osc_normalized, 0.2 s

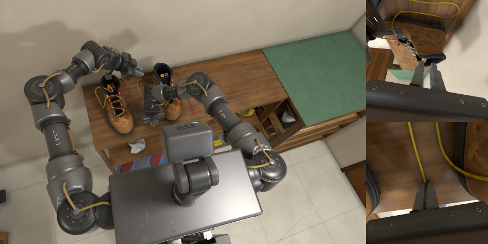R 513 -1 12, 0 0 -100, 15 -99 0, 4. L 675 26 252, 15 -62 -77, 99 7 14, 14. Base. Camera -26 91 1196, 39 -19 -90, -24 -97 10

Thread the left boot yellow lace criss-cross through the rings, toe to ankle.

[0.001, -0.006, 0.137, 0.000, 0.002, -0.014, 0.99, 0.000, 0.000, 0.000, 0.000, 0.000, 0.000, 0.74, 0.000, 0.000, 0.000]
